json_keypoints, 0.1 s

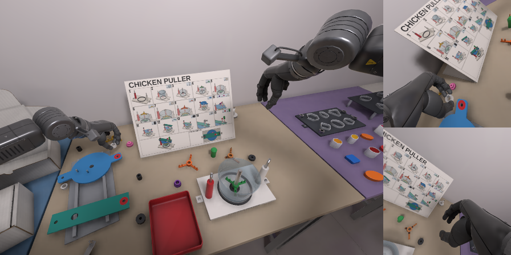R 521 -179 286, 5 1 -100, 98 18 5, 24, tips 15 27 125, 24 67 125, 6 66 126, -10 40 66, -21 39 59. L 488 348 85, 5 -1 -100, -95 30 -6, 14, tips 15 -32 124, 23 -61 125, 6 -63 125, -10 -42 56, -22 -42 51. Base. Camera 85 8 548, 75 6 -66, 8 -100 0
{"right": {"points": [514.5, -180.4, 406.1, 498.9, -183.3, 285.1, 542.1, -175.4, 287.4], "thumb": [14.7, 27.4, 124.6], "index": [23.8, 66.6, 125.1], "middle": [6.2, 66.0, 125.6], "ring": [-9.6, 40.1, 65.8], "little": [-21.0, 39.4, 59.4]}, "left": {"points": [481.9, 349.6, 204.8, 472.1, 353.0, 84.0, 504.8, 342.8, 85.9], "thumb": [15.3, -32.5, 123.9], "index": [23.3, -60.9, 124.8], "middle": [5.7, -62.6, 124.8], "ring": [-9.9, -42.0, 56.3], "little": [-21.9, -41.9, 50.9]}, "base": [0.0, 0.0, 0.000]}

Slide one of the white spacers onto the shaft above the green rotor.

{"right": {"points": [514.5, -180.2, 406.3, 499.0, -183.0, 285.3, 542.0, -175.2, 287.6], "thumb": [14.9, 27.4, 124.6], "index": [23.9, 66.6, 125.1], "middle": [6.3, 66.0, 125.7], "little": [-20.8, 39.4, 59.6]}, "left": {"points": [459.1, 290.1, 217.6, 456.2, 291.7, 97.2, 474.2, 282.8, 98.3], "thumb": [15.4, -41.4, 121.5], "index": [23.1, -57.8, 123.8], "middle": [5.5, -57.3, 122.9], "ring": [-10.0, -42.3, 56.1], "little": [-21.6, -42.0, 50.6]}, "base": [-0.1, 0.0, 0.000]}
